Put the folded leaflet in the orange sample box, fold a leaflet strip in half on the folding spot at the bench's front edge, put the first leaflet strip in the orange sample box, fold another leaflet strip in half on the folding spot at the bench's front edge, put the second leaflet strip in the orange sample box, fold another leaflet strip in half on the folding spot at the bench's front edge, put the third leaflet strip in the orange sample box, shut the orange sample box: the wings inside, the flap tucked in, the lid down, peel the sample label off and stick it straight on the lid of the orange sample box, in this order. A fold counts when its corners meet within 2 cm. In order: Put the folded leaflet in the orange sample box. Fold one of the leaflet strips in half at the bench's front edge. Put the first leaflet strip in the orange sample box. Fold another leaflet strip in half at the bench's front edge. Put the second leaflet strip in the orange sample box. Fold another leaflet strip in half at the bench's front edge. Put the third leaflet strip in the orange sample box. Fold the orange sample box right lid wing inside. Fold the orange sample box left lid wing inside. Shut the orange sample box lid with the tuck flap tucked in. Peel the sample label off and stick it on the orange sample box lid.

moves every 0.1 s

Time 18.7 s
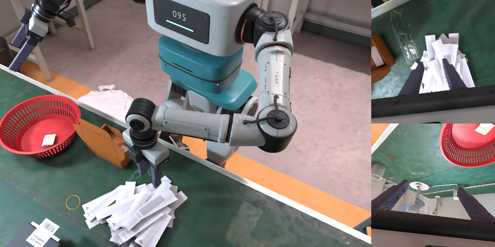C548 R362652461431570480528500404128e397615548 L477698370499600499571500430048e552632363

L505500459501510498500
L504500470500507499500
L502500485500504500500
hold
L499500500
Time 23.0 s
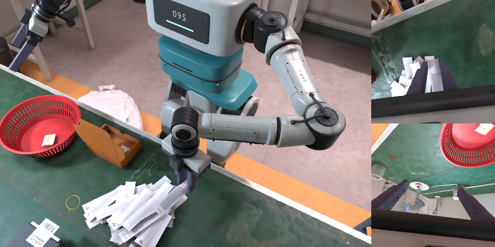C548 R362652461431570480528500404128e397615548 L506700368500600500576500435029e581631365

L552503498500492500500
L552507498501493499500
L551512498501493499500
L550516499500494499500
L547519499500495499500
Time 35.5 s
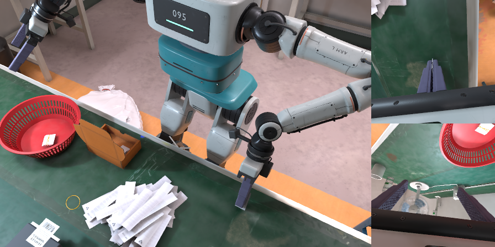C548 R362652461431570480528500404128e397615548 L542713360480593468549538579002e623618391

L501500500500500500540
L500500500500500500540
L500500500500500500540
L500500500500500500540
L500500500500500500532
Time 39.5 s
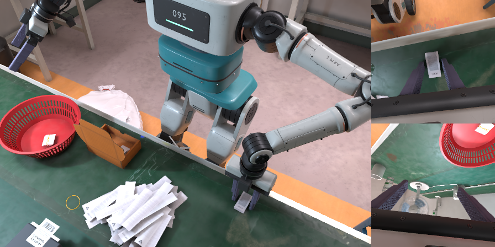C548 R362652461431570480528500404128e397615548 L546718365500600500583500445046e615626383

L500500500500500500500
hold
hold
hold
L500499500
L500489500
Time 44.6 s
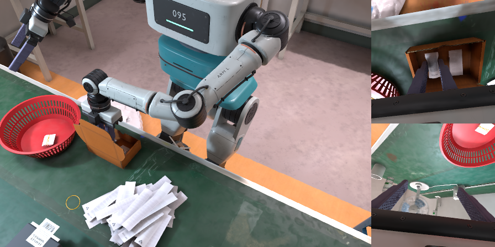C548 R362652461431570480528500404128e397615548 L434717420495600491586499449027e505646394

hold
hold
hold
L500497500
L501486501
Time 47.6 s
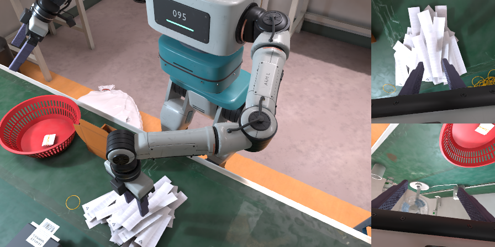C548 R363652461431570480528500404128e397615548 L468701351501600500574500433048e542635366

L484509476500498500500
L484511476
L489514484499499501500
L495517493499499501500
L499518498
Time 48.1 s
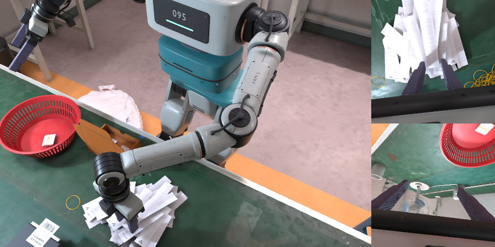C548 R362652461431570480528500404128e397615548 L462708343500600501575500434040e532636369

L500516500
L500510500
hold
hold
L500500500500500500488
hold
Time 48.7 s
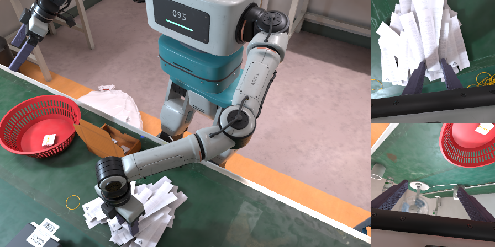C548 R362652461431570480528500404128e397615548 L462712343500600500575500434040e532638370

hold
hold
L500498500
L500492500
L500484500
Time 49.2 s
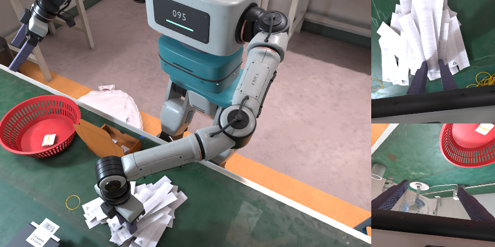C548 R362652461431570480528500404128e397615548 L462711343500600500575500434029e532637370

L500480500
L500479500
L500481500
L500484500
L500491500
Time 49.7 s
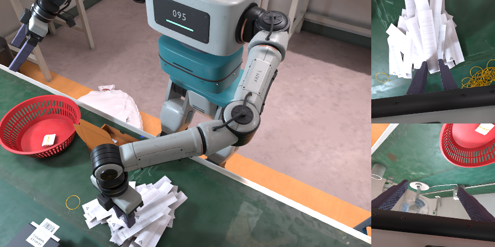C548 R362652461431570480528500404128e397615548 L462701343500600500575500434029e533632368

hold
L500500500
hold
L502500500
L514500500500499500500
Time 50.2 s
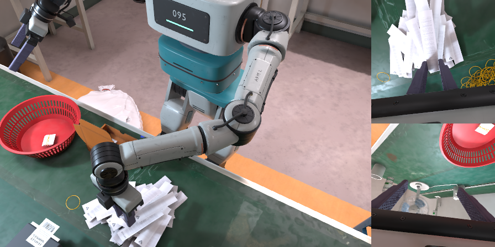C548 R362652461431570480528500404128e397615548 L463699343500600500575500434029e533632368

L528500500500497500500
L541500500500496500500
L549501500501495500500e550507491
L552501500501495500500
L553502501501495499500
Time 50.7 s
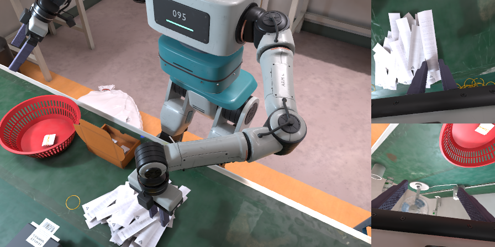C548 R362652461431570480528500404128e397615548 L488699343500600500581500441029e557634363

L553504501501495499500
L553506500500496500500
L552510500500497500500
L551514501501497499500
L550516501501497499500
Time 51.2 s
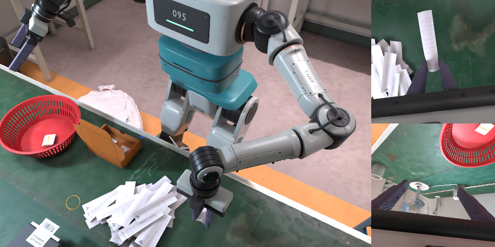C548 R362652461431570480528500404128e397615548 L517705343500600500585500447029e585634367

L548518500501497500500
L541520500
L530522500500499500500
L516522500500499499500
L505519501500499499511
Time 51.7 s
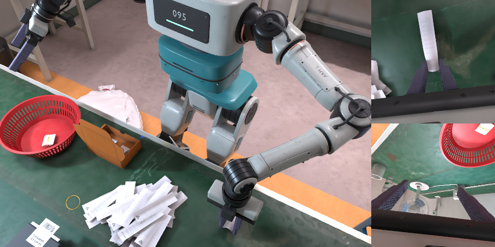C548 R362652461431570480528500404128e397615548 L533716343500600500586500449029e600633373

L500511500500500500500
hold
hold
L500498501500500500530
L502493504
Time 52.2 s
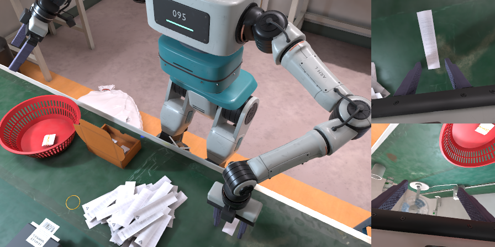C548 R362652461431570480528500404128e397615548 L533717344500600500586500449069e600634373

L505488508
L510489516
L514494523
L514497524
L511498519
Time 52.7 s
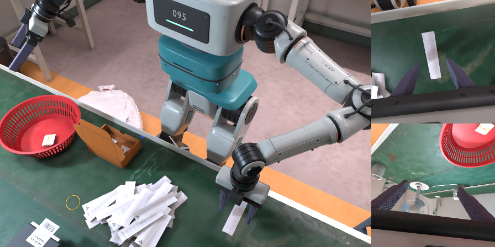C548 R362652461431570480528500404128e397615548 L539713353500600500586500449070e607629378

L506499511
hold
hold
hold
L500500500500495500536
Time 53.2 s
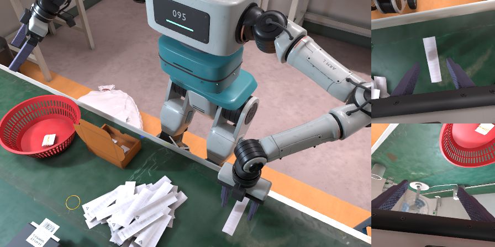C548 R362652461431570480528500404128e397615548 L540713355500600500587500450070e609629379

L500501500500488500500
L501501500500480500500
L501501501500473500500
L501501502500466500500
L501502502500461500500
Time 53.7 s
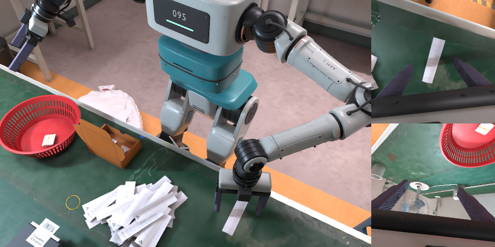C548 R362652461431570480528500404128e397615548 L540713356500600500599500490106e610629379

L501502501500458500500
L500501501500458500500
L501502502500458500500
L501502502500459500500
L501501501500463500500
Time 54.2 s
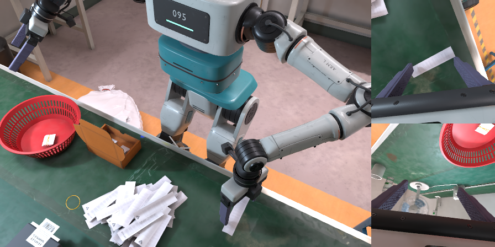C548 R362652461431570480528500404128e397615548 L541714356500600500577500564106e610629380

L500501501500469500500
L500504501500478500500
L500507501500488500500
L500510500500495500500
L500511500500499500460
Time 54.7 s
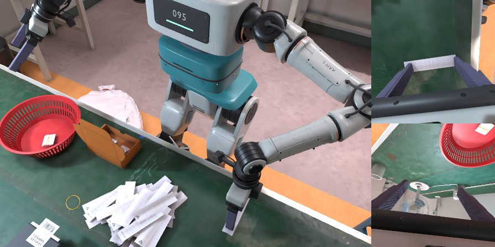C548 R362652461431570480528500404128e397615548 L541718357500600500549500587106e610631379

L500508500500500500460
L501504501500500500490
L501504500500500500490
L501504500500500500490
L501504500500500500490
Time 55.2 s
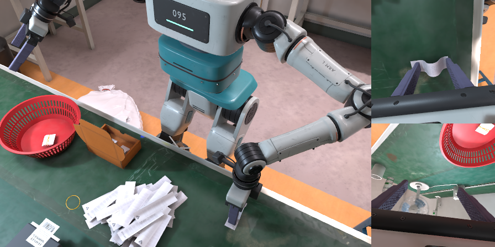C548 R362652461431570480528500404128e397615548 L541718357500600500549500587066e610631379

L501504500500500500490
L501504500500500500490
L501504500500500500493
hold
hold
L501504500500500500504
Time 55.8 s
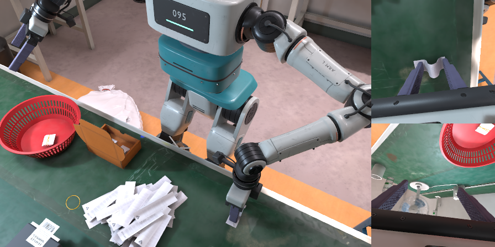C548 R362652461431570480528500404128e397615548 L541718357500600500549500587050e610631380

L501503500
L501499500
L500494499500501500540
L498490495500501500540e497495497
L496489492500500500540
L495489491500500500538
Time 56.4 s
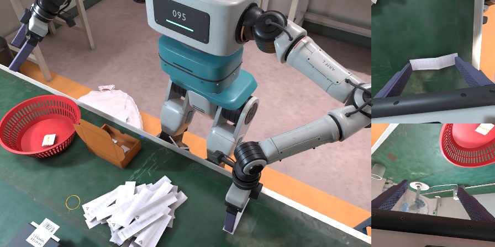C548 R362652461431570480528500404128e397615548 L540714355500600500549500587121e609629379

L495491493
L497494495
hold
hold
hold
L501506504500499500491
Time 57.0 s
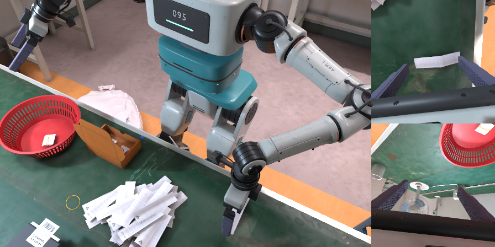C548 R362652461431570480528500404128e397615548 L539712353500600500549500587128e608629378

L503510507
L503511506
L501511503
L500511501
L500510500500500500460
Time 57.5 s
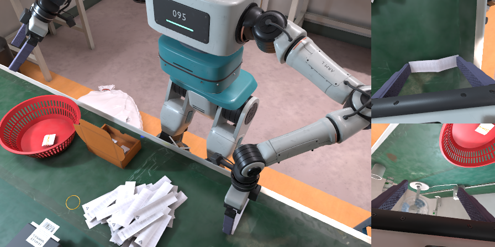C548 R362652461431570480528500404128e397615548 L539718355500600500548500587119e608631378

L500506500500500500490
L501504501500500500490
L501504500500500500490
L501504500500500500490
L501504502500500500490
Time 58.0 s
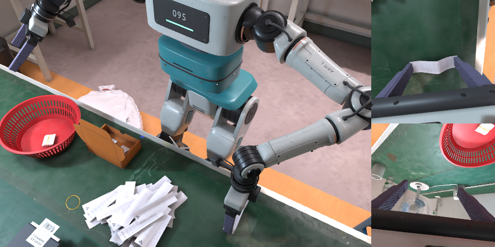C548 R362652461431570480528500404128e397615548 L539718355500600500548500588100e608631378

L501504502500500500490
L501504500500500500490
L500504500500500500490
L501504500500500500490
L501504500500500500490
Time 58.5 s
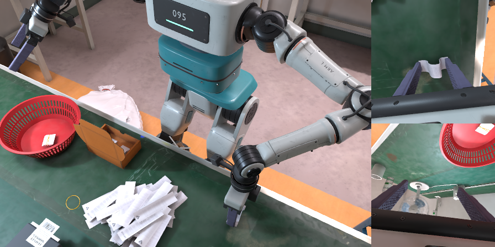C548 R362652461431570480528500404128e397615548 L539718355500600500548500588060e608631378

L501504500
hold
L501501501
L501499501
L501496500
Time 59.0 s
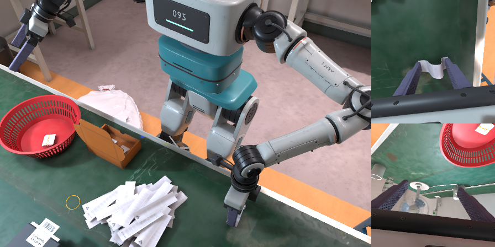C548 R362652461431570480528500404128e397615548 L539718355500600500548500588062e608631378

L500494500500500500490
L500496500500500500490
L500499500500500500490
L500500500500500500490
L500500500500500500490
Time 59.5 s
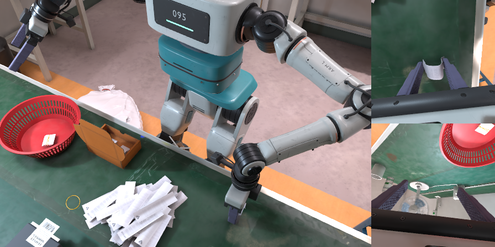C548 R362652461431570480528500404128e397615548 L540716355500600500548500588051e609630379

L500500500500500500490
L500500500500500500490
L500500500500500500490
L500500500500500500493
hold
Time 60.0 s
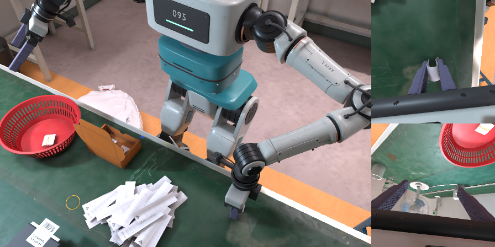C548 R362652461431570480528500404128e397615548 L540716355500600500548500588025e609630379

hold
hold
L500500500499500500500
L500499500494500503500
L501498501489500506500
L503496503484500509500
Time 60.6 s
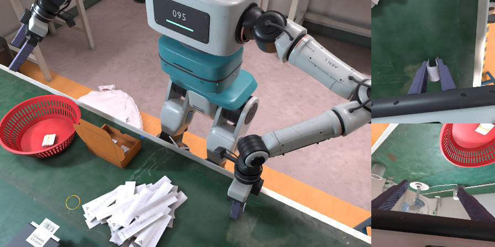C548 R362652461431570480528500404128e397615548 L540716355494599488548513587025e612628381

L502494503481500511500
L501494503484500509500
L500496503489500506490
L500498501495500503490
L500499500499500501490
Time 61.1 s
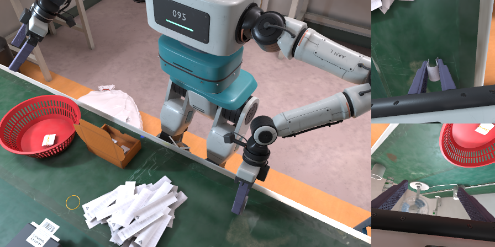C548 R362652461431570480528500404128e397615548 L540713357482593467545537581017e620621389

L500500500
L500500500500500500492
L500500500500500500492
L500500500500500500495
hold
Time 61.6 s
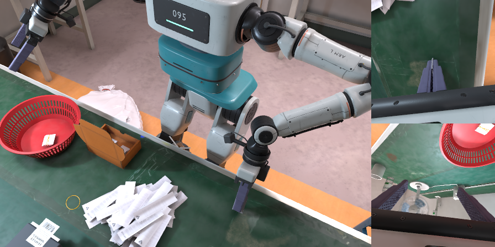C548 R362652461431570480528500404128e397615548 L540713357482593467545537581002e621621389

L500501500500500500540
L500501500500500500540
L500500500500500500540
L500500500500500500540
L500500500500500500540
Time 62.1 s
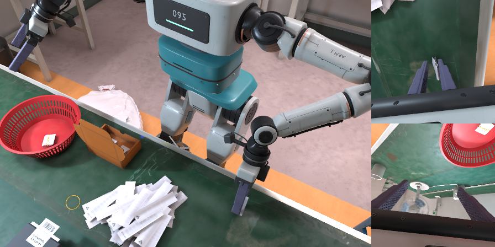C548 R362652461431570480528500404128e397615548 L540714357482593467545537581036e620621389

L500500500500500500540
L500500500500500500528
hold
hold
hold
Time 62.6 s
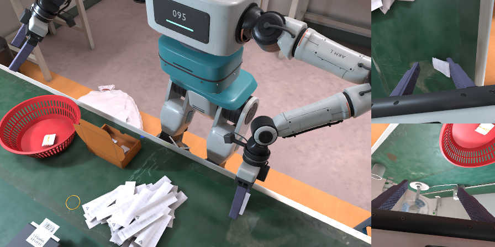C548 R362652461431570480528500404128e397615548 L540714357482593467545537581070e620621389

L501499501501500499530
L502496503505500497500
L504493506510500494500
L505488509516500491500
L506484512520502489460
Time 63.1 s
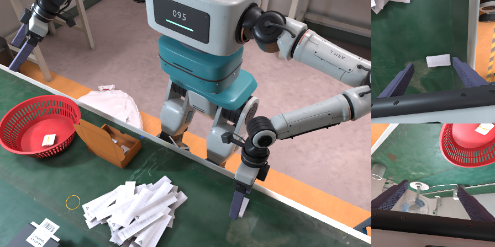C548 R362652461431570480528500404128e397615548 L542710359490598481547521586100e619622387

L505485511517511490460
L503490507511522493460
L502495503505535496500
L501497501501544498477
L500498500500548500500
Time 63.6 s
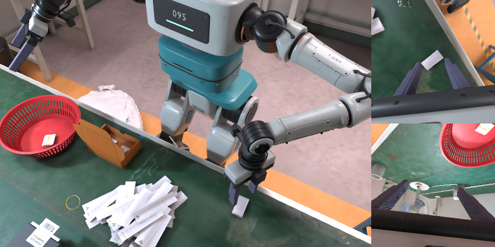C548 R362652461431570480528500404128e397615548 L544705363500600500589500545060e615625383

L500499500500549500500
L500499500500547500500
L500499500500545500500
L500499500500538500500
L500499500500530500500
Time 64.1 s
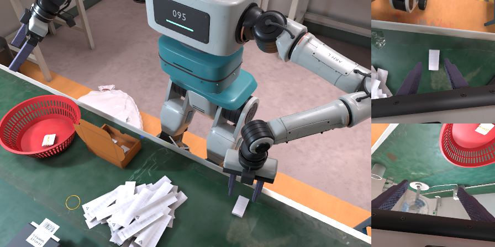C548 R362652461431570480528500404128e397615548 L544704363500600500594500467056e615625383

L500500500500520500500
L500500500500512500500
L500500500500506500500
hold
hold
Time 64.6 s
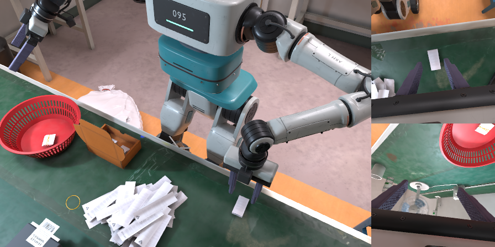C548 R362652461431570480528500404128e397615548 L544704363500600500587500451056e615625383

L500511498500498500490
L500522496
L500525496500498500500
L500523497
L500519499499499500500e496502497
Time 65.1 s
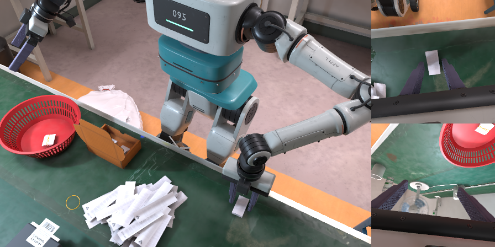C548 R362652461431570480528500404128e397615548 L544716361500600501589500454046e613628382

L500514499
L500507499
hold
hold
L500500500500500500481
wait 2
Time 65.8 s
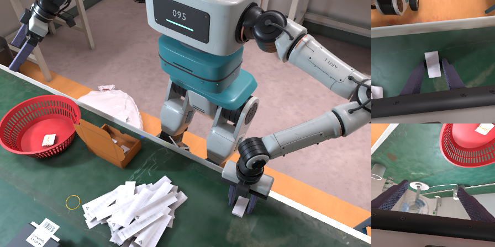C548 R362652461431570480528500404128e397615548 L544718361500600500589500454046e612628381

hold
hold
hold
L500499500
L500489500
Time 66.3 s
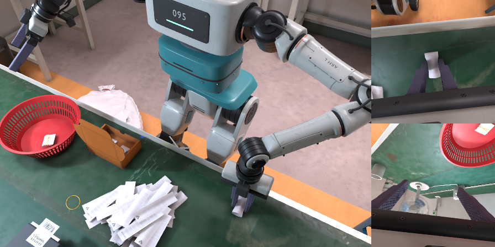C548 R362652461431570480528500404128e397615548 L543718361500600500589500454028e612628381

L500478500
L500474500
L500477500
L500486500
hold
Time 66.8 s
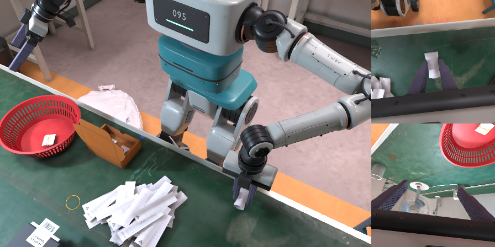C548 R362652461431570480528500404128e397615548 L543707361500600500589500454028e614625382

hold
hold
L489499506
L477497513499501501500
L467496518498502501500
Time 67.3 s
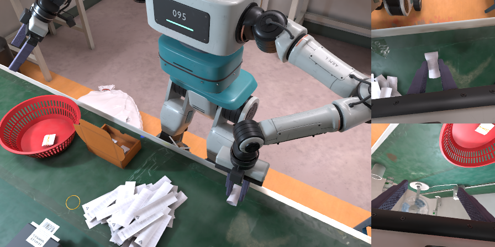C548 R362652461431570480528500404128e397615548 L537706365500600499588500453028e611627380

L461495522498502501500
L457495524497502501500
L457495524497501502500
L457495525498501502500
L457495525498502501500e454513483
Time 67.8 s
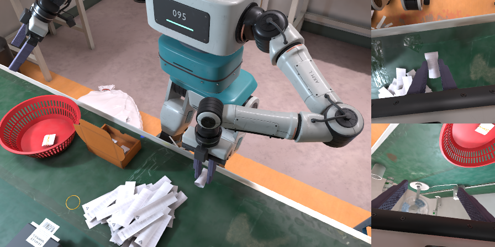C548 R362652461431570480528500404128e397615548 L513703378497600494587500451028e592637371

L457495524498502501500e450512486
L457495523498501501500
L456496524499501501500
L456497524499501501500
L456498523
